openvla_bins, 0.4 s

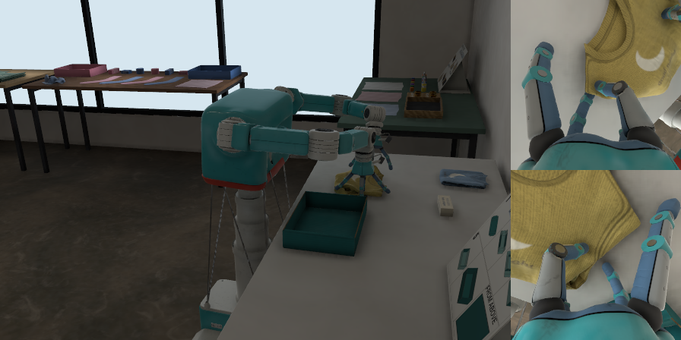R 395 81 1895, 4 94 35, -27 35 -90, 32, tips 0 -23 123, 92 0 112, 0 23 123, -93 0 111. L 468 -14 2069, -7 100 -6, -23 -7 -97, 0, tips 0 6 122, 75 0 122, 0 -7 125, -83 0 119. Base. Camera 781, -4 -93 -35

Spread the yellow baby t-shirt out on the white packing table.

131 116 123 129 128 128 65 128 128 128 128 128 128 128 128 128 128 128 128 128 128 128 128 128 128 0 128 128 128 128 128 128 128 128 128 128 128 128 128 128 128
